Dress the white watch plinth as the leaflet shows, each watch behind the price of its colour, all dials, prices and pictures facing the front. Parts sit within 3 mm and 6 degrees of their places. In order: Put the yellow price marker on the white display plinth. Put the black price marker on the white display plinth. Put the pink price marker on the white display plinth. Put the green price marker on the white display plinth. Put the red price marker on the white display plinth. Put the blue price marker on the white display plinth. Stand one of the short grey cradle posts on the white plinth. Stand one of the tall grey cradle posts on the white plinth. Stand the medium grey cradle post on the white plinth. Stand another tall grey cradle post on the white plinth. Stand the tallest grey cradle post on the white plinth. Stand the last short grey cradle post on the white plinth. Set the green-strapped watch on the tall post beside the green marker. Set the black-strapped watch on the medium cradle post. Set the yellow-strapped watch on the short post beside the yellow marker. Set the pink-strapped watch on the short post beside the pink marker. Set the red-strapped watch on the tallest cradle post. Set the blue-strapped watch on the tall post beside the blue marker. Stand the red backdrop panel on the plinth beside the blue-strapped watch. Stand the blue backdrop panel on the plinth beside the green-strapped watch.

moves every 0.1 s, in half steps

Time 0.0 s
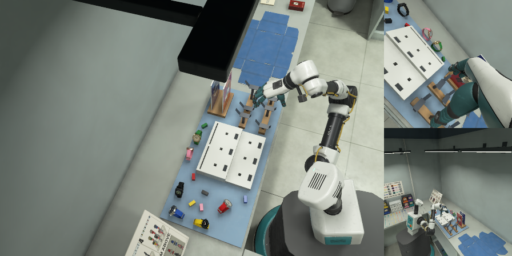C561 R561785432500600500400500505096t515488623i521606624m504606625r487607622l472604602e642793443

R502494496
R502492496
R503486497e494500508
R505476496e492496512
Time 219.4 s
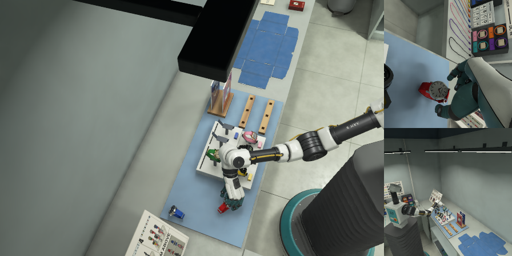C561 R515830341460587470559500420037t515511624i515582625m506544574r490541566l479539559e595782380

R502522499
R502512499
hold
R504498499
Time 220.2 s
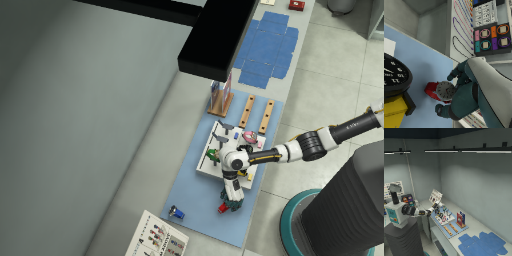C561 R515834341460587470559500420034t515513624i515580625m506544574r490541566l479539559e595782380

Rt500505500i500495500
Rt500504500i500495500
Rt500504500i500495500
Ri500495500
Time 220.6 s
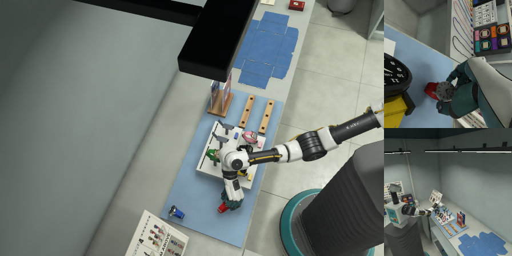C561 R514834341460587470559500420026t515518624i515575625m506544574r490541566l479539559e595782380

Rt500504500i500495500
Rt499500500i500499500
Rt500506499i501494499r500500499
Rt500511498i501489498m501500497r500500497l500500497
R503494500t501514497i501486497
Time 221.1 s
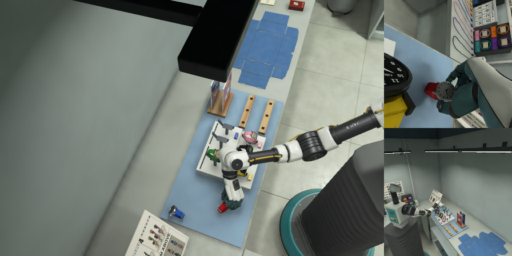C561 R514834341460587470559500420024t515519624i515573625m506544574r490541566l479539559e595782380

R504480502500502500500i501486497m500500497r500500497l501500497
R505464509502506499500t501514497i502485497m500500497r500500497l501501498
R509442526506516495500m500500497l501501498
R516428547509526492500m500500497r500500497l500500498
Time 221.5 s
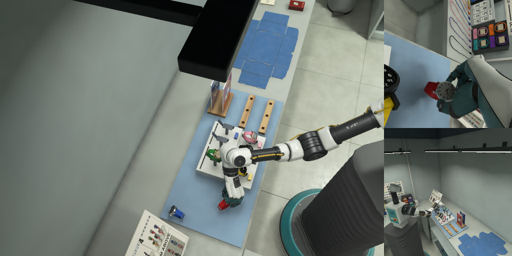C561 R515828344460588474555500417023t515520624i515572625m506544569r490541561l479540555e597785381

R520418560511532491500m500500497r500500497l500500498
R522418565509534489500
R522418568509536492500m500500497r500501497l500501498
R522420571508536493500
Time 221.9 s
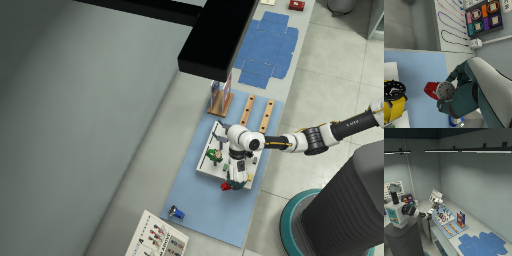C561 R518813356461591488536503407023t515520624i515572625m506544566r490540559l479540553e601790390

R520422575505536496500
R519426581504538499500m500501498r499501499l500501499
R515434585503538503500
R508442588501540507500
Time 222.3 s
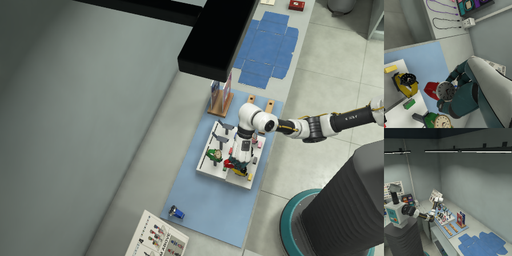C561 R522798373461592502510506401023t515520624i515572625m506544564r490542557l478541552e603790404

R492454594499542511500r500501499
R477470593499540517500
R465488588499538520500
R462502575497536521500
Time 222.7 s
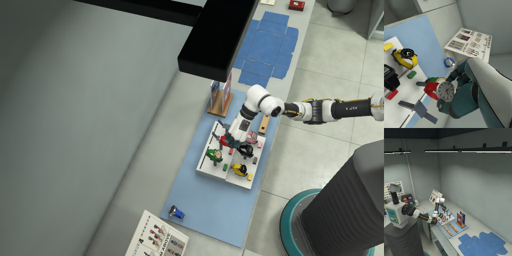C561 R518790396454588515477504403023t515520624i515572625m506545563r490543556l478542551e608788422

R470514555499526517500
R484518530499514511500
R494512511
hold
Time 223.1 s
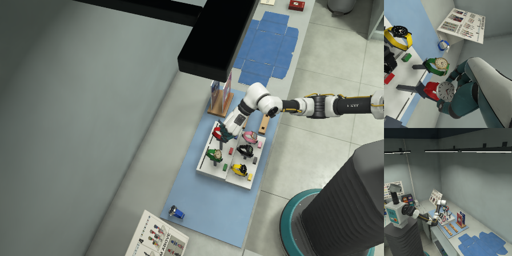C561 R513794404450584520465501406023t515520624i515572625m506545563r490543556l478542551e612788427

hold
hold
R504502499502500499500
R504508499503500497500
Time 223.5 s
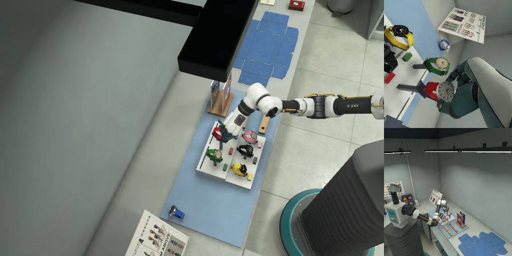C561 R513795405450584520465502406023t515520624i515572625m506545563r490543556l478542551e612789427

R504512499
R502508499
R502506499
R503504497t502514498
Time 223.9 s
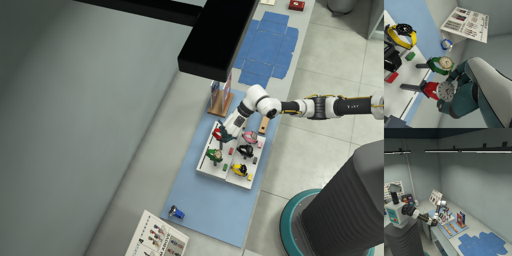C561 R513797405450584521465502406023t515520624i515572625m506545563r490543556l478542551e613789427

R503502497
R503498497
hold
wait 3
R500498497
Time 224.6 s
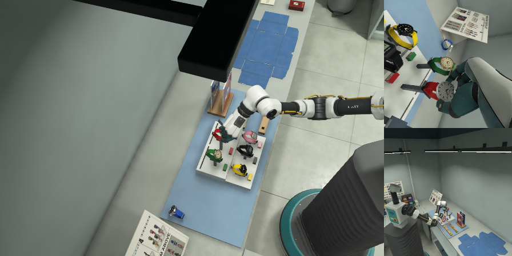C561 R513798405450584521465502406023t516520624i515572625m506545563r490543556l478542551e613790426

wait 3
Rt500507499i500493499
Rt500501500i500499500
Rt500498500i500502500
Rt500496500i500504500
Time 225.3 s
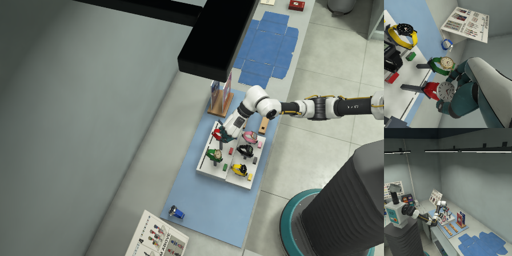C561 R513798405450584521465502406026t516518624i515574625m506545563r490543556l478542551e613790426

Rt500493500i500507500m500499503r500499502l500499501
Rm500500506r500497503l500498504
Rt499497500m500500506r500498506l500499503
Rm500500506r500499504l501499505
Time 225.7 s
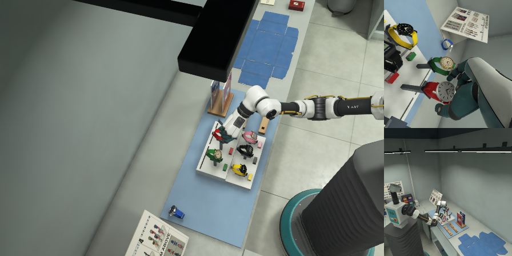C561 R513798405450584521465502406035t516513625i515580625m506544568r490540559l478540554e613790426

Rm500500505r500500503l501499504
Rm500499505r500500502l501499504
Rr500500502l500500502
Rr500500502l500500502
Rr500500502
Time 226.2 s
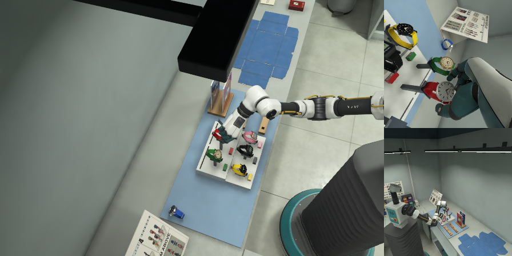C561 R513798405450584521465502406034t515513624i515580625m506543574r490540564l478539559e613790426

R502488499r500500502
R502474499
R503454497
R503438497
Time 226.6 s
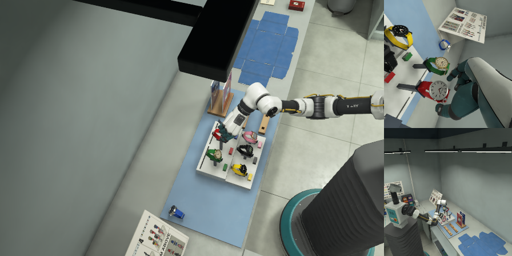C561 R513792405450584521465502406034t515513624i515580625m506543574r490540566l479539560e612788427

R503434497
R503442497
R502458499
R502478499
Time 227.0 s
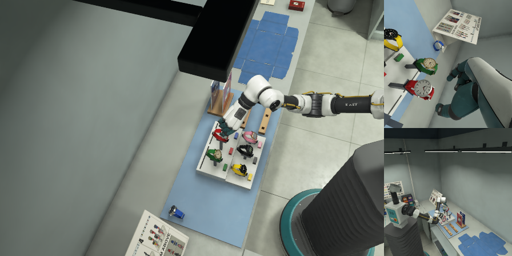C561 R513782405450584521465502406034t515513624i515580625m506543574r490540566l479539560e607784427

hold
hold
B501499503
B504497512
B508494525
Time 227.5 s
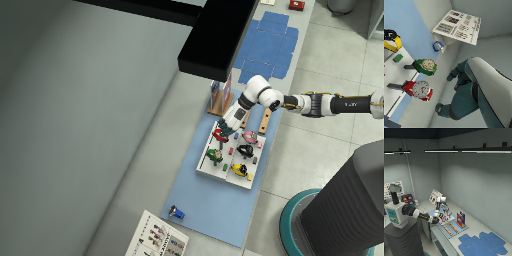C561 R512781403450584520466502406034t515513624i515580625m506543574r490540566l479539560e605784426

B512491538
B516488550
B520485561
B523483569
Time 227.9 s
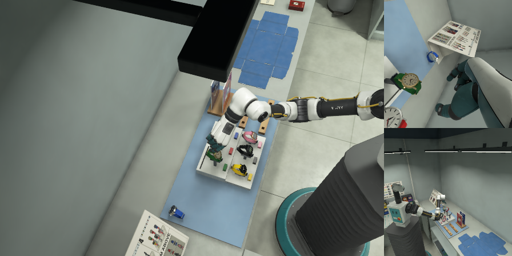C561 R498782384448584513479502402034t515513624i515580625m506543574r490540566l479539560e588784419

B525482575
B526482578
B526482579
B526482578
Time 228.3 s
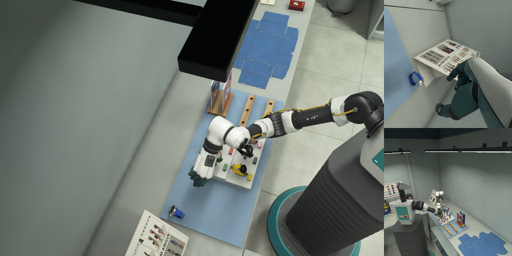C561 R482782348446584501501502400034t515513624i515580625m506543574r490540566l479539560e561784402

B524483573
B522485566
B519487556
B515489546
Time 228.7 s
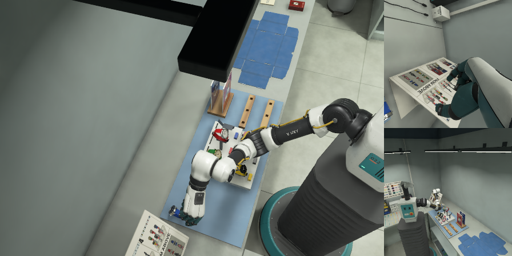C561 R474782314447584491521502402034t515513624i515580625m506543574r490540566l479539560e542784383

B511492534
B507495521
hold
hold
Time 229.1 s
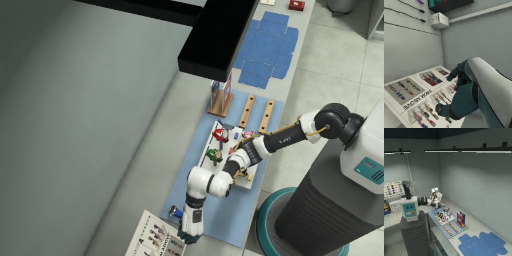C561 R473782302448584487527503404034t515513624i515580625m506543574r490540566l479539560e536784376

hold
hold
hold
hold
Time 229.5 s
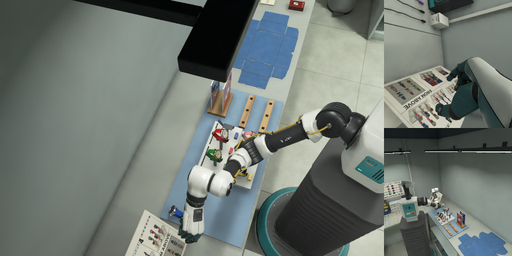C561 R474782303448584487527502404034t515513624i515580625m506543574r490540566l479539560e536784376

hold
hold
hold
R495512515501508489500t500499500i500501500
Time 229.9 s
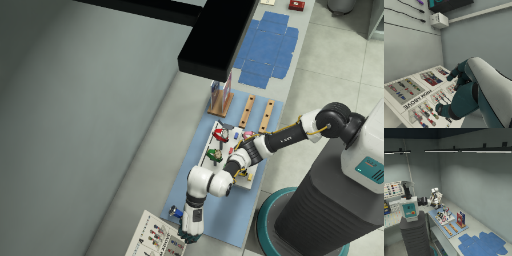C561 R474782303448585487527502404034t515513624i515580625m506543574r490540566l479539560e536784376

R481532530499518474500
R467554547499528462500i500501500
R462568560499536453500
R460576566497540447500
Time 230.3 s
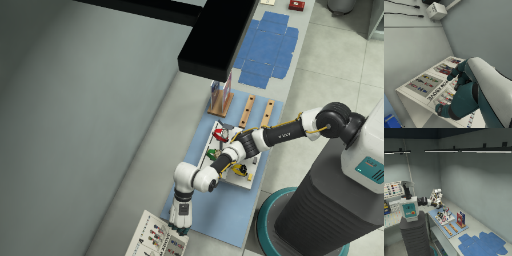C561 R467795313473596496505497400035t515512624i515581625m506543574r490540566l479539560e534781383

R459576569495542449500
R461576571495544451500
R464578568494544453500
R468580564493542456500
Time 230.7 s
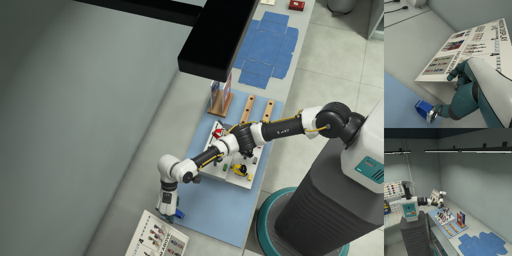C561 R460812328508599494473496404035t515512624i515581625m506543574r490540566l479539560e532777389

R470574557494538463500
R479560540495530475500
R490542519497518487500
R500520506
